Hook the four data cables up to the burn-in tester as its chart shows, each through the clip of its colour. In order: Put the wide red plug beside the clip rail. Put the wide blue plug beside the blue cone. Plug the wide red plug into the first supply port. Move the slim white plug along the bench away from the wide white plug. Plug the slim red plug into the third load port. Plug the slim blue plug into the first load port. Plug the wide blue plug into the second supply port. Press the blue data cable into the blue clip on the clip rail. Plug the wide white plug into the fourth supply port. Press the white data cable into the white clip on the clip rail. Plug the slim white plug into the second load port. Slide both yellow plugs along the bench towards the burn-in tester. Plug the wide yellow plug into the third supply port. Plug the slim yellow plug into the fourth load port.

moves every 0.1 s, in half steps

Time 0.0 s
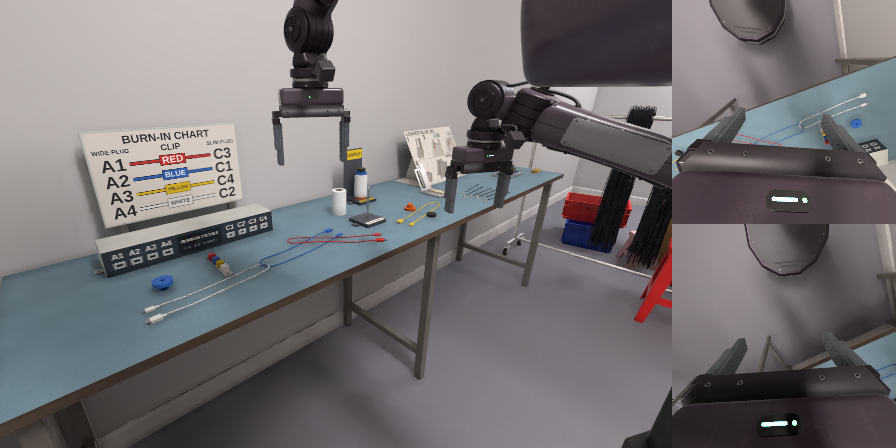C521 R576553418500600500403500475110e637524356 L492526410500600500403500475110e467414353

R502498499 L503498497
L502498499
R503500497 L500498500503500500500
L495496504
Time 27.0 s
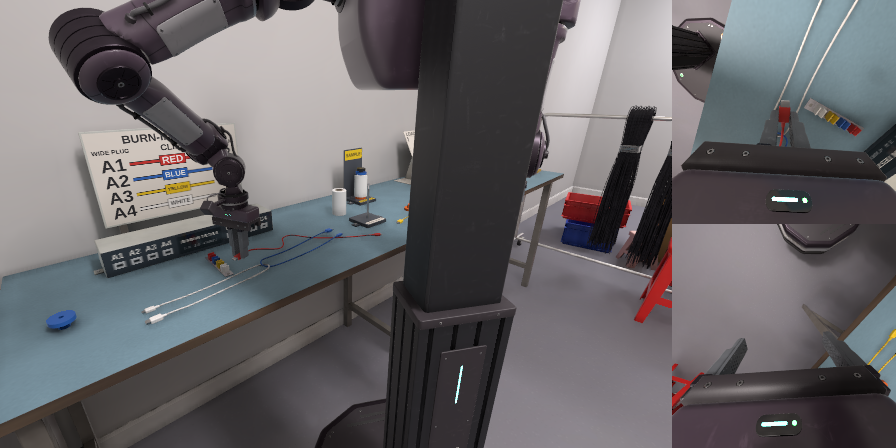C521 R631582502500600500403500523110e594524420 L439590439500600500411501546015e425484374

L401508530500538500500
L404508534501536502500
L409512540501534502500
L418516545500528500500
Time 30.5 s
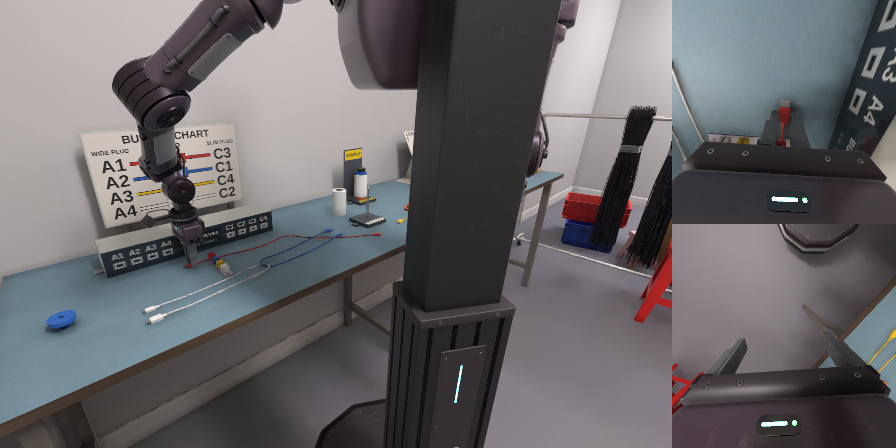C521 R631582502500600500403500523110e594524420 L402606457501600500435500576015e427495399

L502498499501500502514
hold
hold
hold
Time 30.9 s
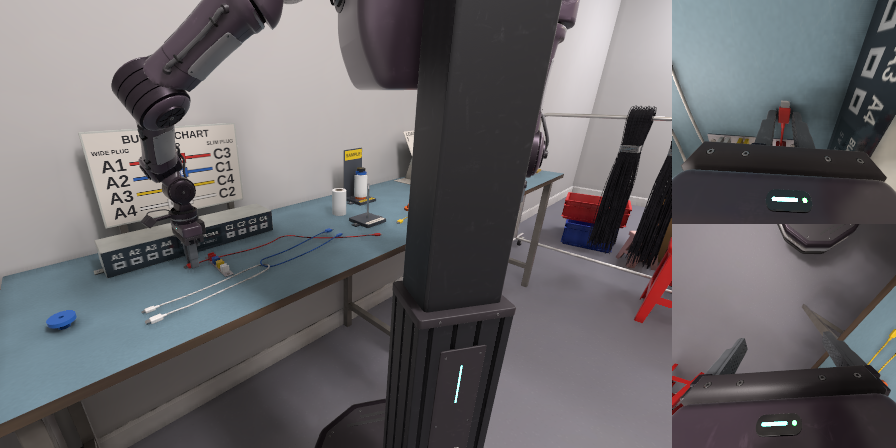C521 R631582502500600500403500523110e594524420 L402606457500600500435500576029e427495399

hold
hold
L502494499
L502474499498500501500
L506454501
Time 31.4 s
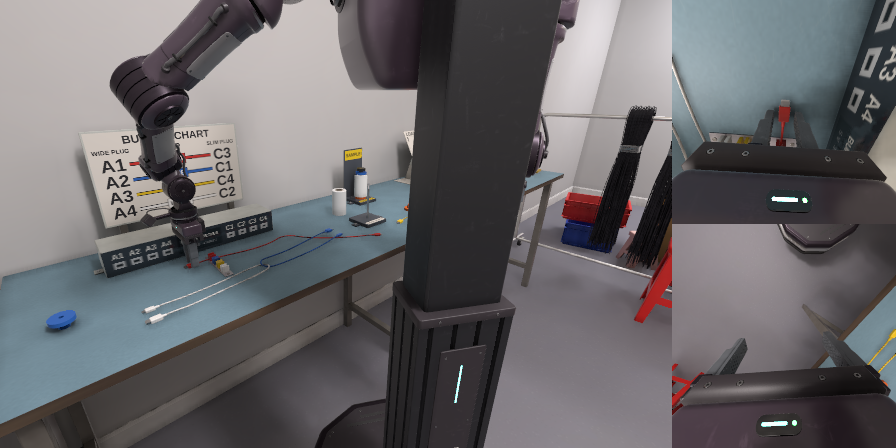C521 R631582502500600500403500523110e594524420 L402604457500600500435500576029e426494398

L523442510
L544444523500498500500
L567464539500496500500
L584484550
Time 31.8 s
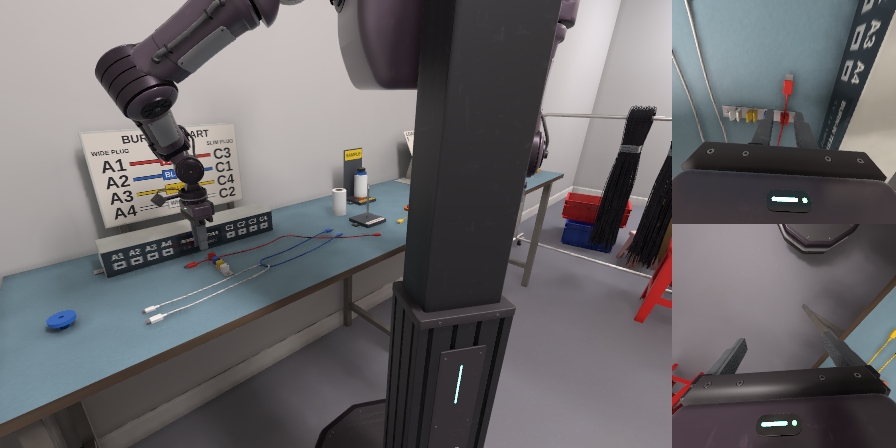C521 R631582502500600500403500523110e594524420 L408594461499600500434499575029e424491396

L592492557500496500500
L592492557500496500500
L592494554500496500500
L591494555500496500500
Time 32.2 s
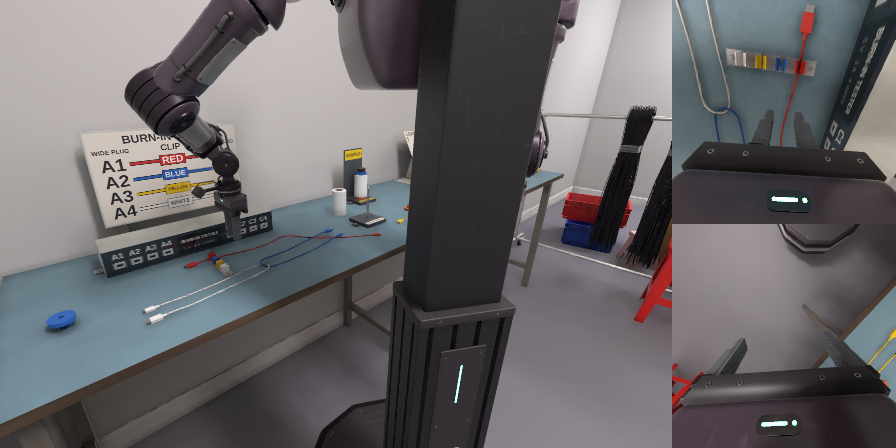C521 R631582502500600500403500523110e594524420 L430593475499600500431500573029e430499404

L591496555500496500500
L591496555
L591498555500496500500
L591500555
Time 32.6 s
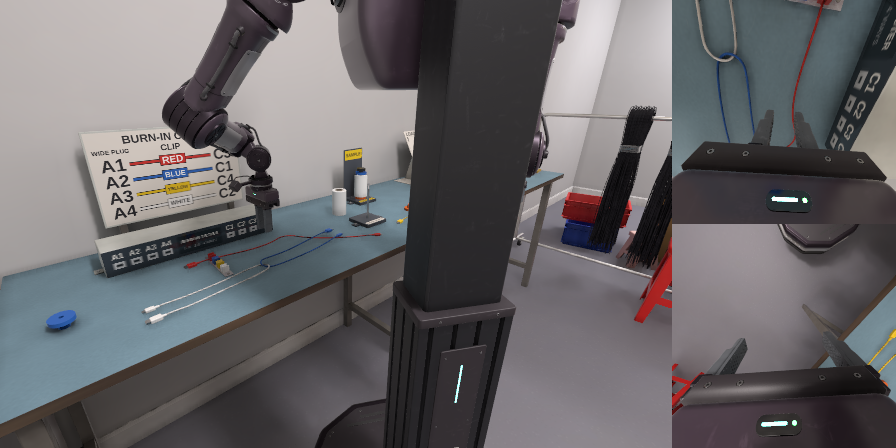C521 R631582502500600500403500523110e594524420 L450592487499600500429500571029e439506415

L591500555500496500500
L589502557
L589502557502498499500
L589502557502496499500
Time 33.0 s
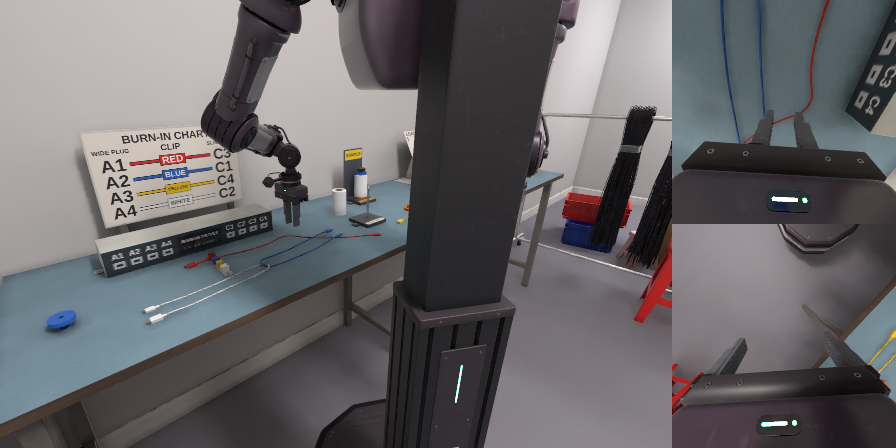C521 R631582502500600500403500523110e594524419 L470593500500600500428500569029e450509428

L585502552500496500500
L579502547500498500500
L568500543501498502500
L557500536501496502500
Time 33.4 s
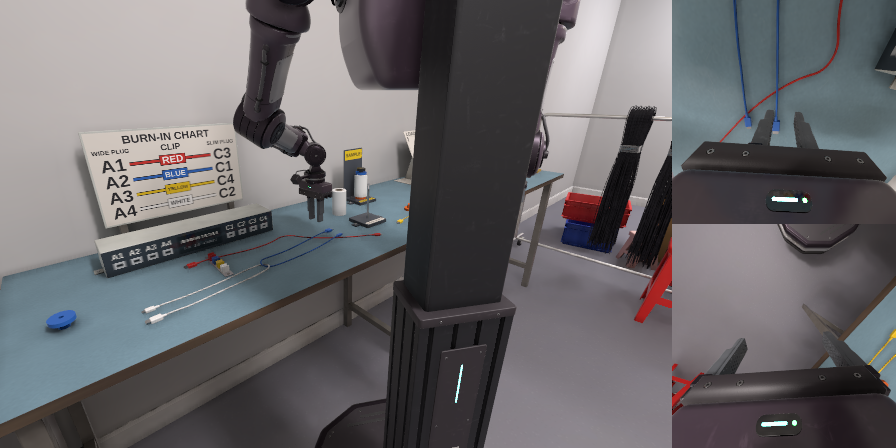C521 R631582502500600500403500523110e594524419 L487594512499600499426500568029e463509440

L545500528
L533500519
L518498509502500499500
hold
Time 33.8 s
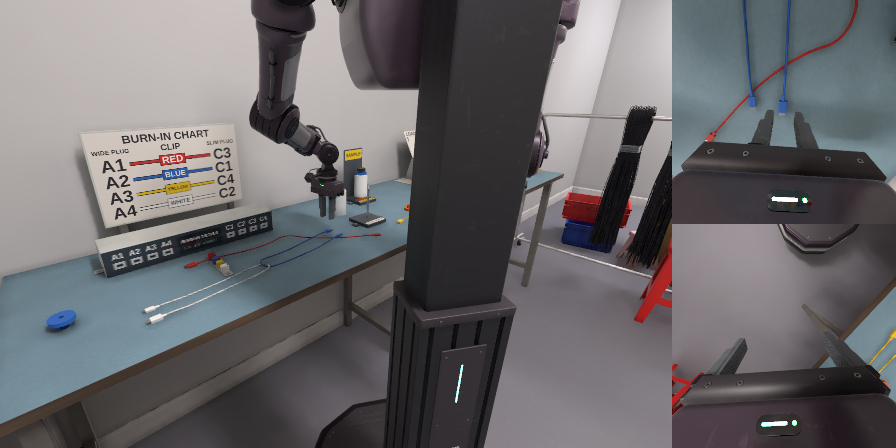C521 R631582502500600500403500523110e594524419 L495594517499600500425499567029e468507445

L499498498
hold
hold
hold
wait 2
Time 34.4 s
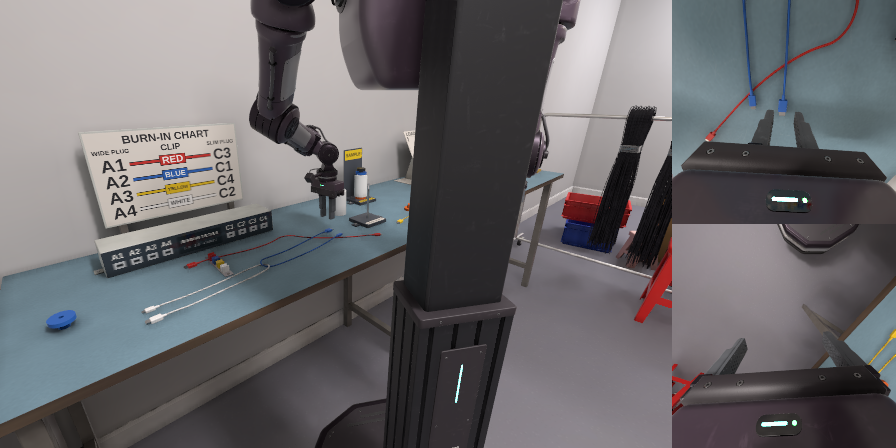C521 R631582502500600500403500523110e594524419 L495594517499600500425500567029e468507445

L496500495
hold
hold
hold
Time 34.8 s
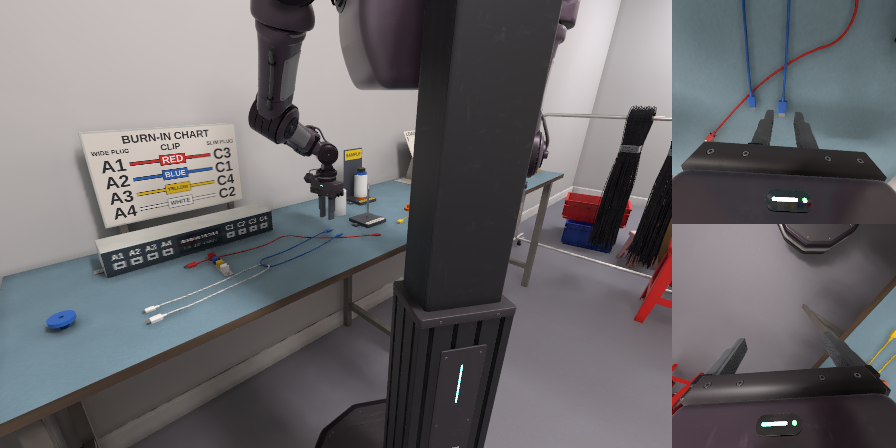C521 R631582502500600500403500523110e594524419 L495594517499600500425500567029e468508445

L499518496
L501538494500500497500
L501544494
L499540496
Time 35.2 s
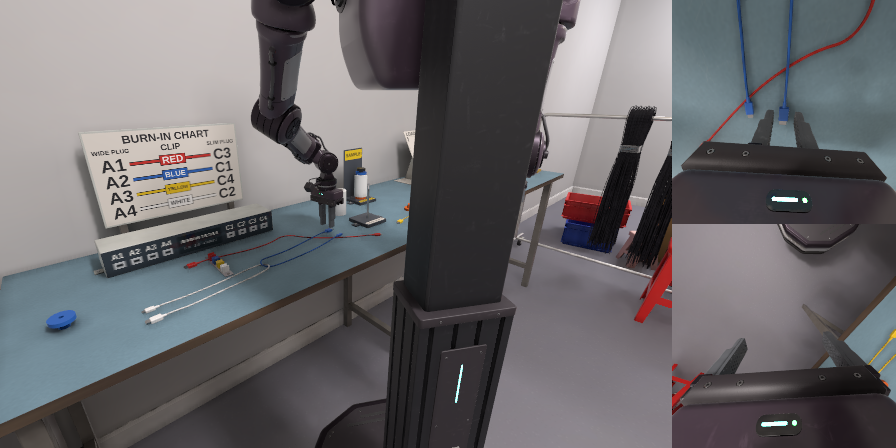C521 R631582502500600500403500523110e594524419 L495602516500600499425501567029e469507446

L497532497
L499522498
L502510499
hold
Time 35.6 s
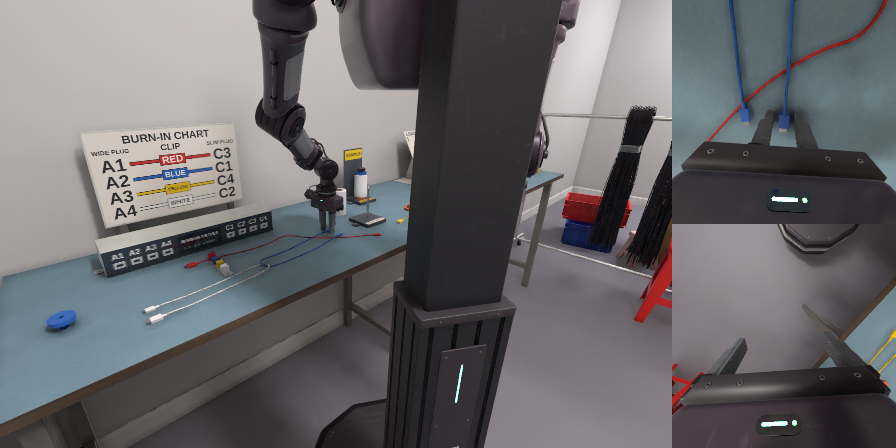C521 R631582502500600500403500523110e594524419 L495607516500600500425501567029e472507447

L497498497
hold
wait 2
L500498497500500500471
hold
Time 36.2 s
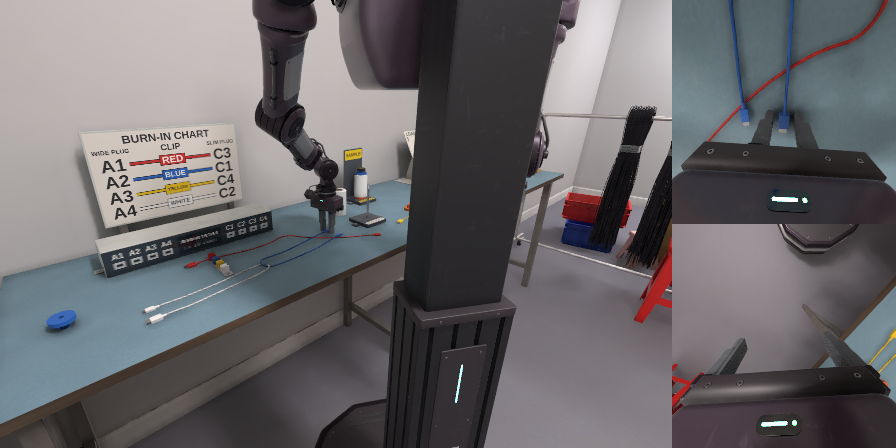C521 R631582502500600500403500523110e594524419 L495607516500600500425500567029e471507447

hold
hold
hold
hold
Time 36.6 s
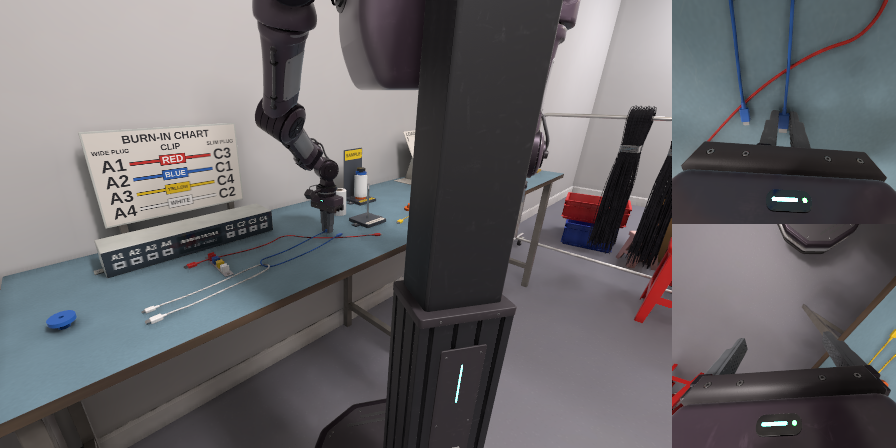C521 R631582502500600500403500523110e594524419 L495607516500600500425500567015e471507447

L496486498500496500500
L490466498500494500500
L476446499500488500500
L457430501500476500500
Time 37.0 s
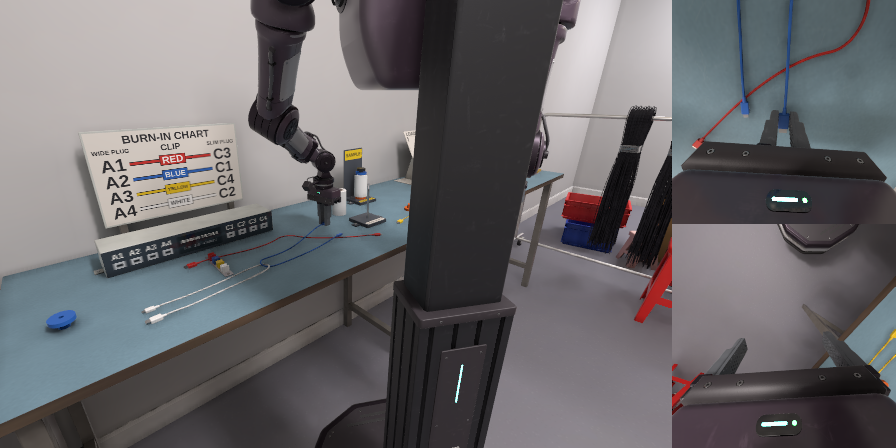C521 R631582502500600500403500523110e594524419 L491598516500600500420500560015e468508444

L438430506500466500500
L419440511500458500500
L406450511500452500500
L404456505500450500500
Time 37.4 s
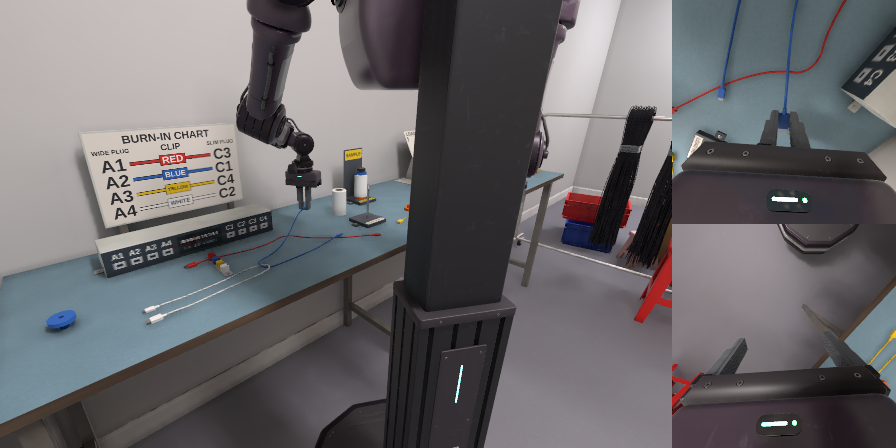C521 R631582502500600500403500523110e594524419 L476587519500600501407500536015e462507442

L402458496498452501500
L402460489498454501500
L402464484500454500500
L403466478500454500500
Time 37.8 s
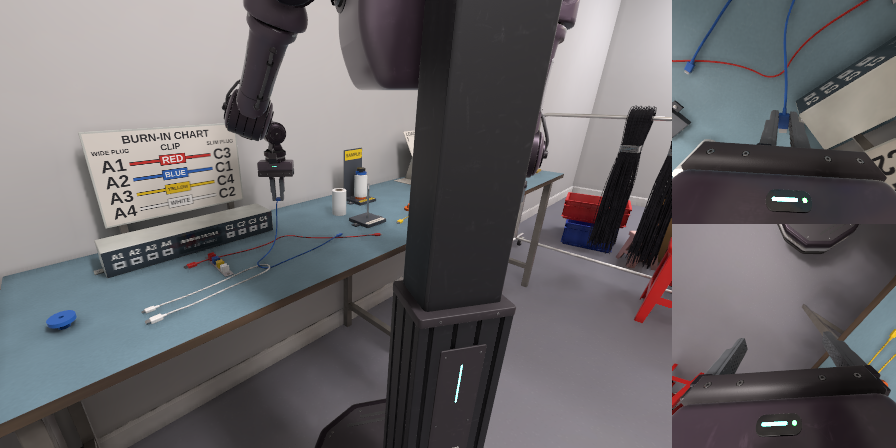C521 R631582502500600500403500523110e594524419 L451577517500600500400500495015e455506440

L402470468500454500500
L405474461500452500500
L413478459500454500500e495506484
L422482457500458500500e520520487
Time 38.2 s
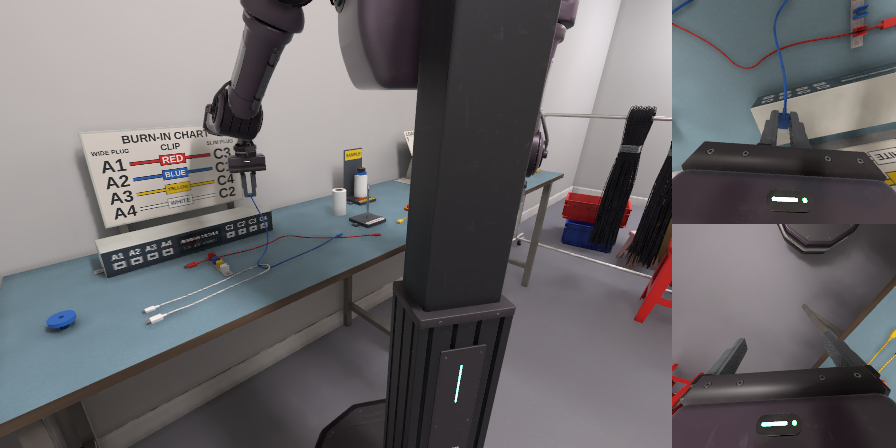C521 R631582502500600500403500523110e594524419 L431572509501600501408501461015e451505436

L431486453498460501500e523520487
L428488442498458501500e522520485
L425488432498454501500e525522480
L429492424500450500500e530526476
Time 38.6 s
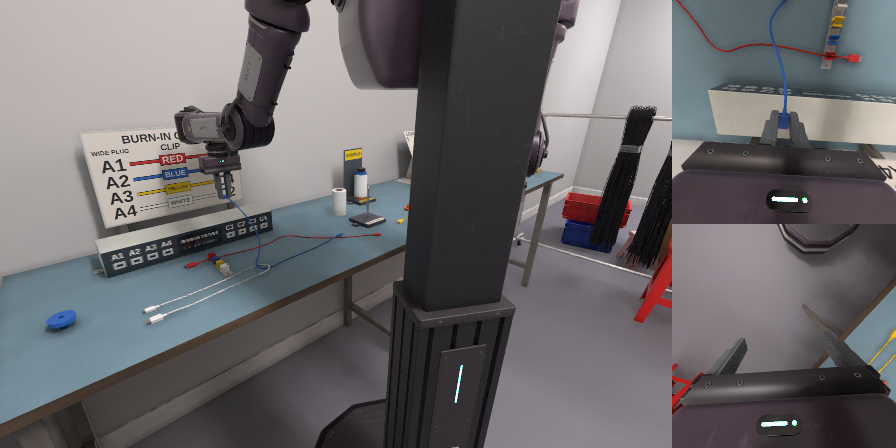C521 R631582502500600500403500523110e594523419 L416570498500600500423500436015e456510432

L432494419498448501500e529526472
L440496412498448501500e525526467
L446496410500448503500
L453498407500448503500
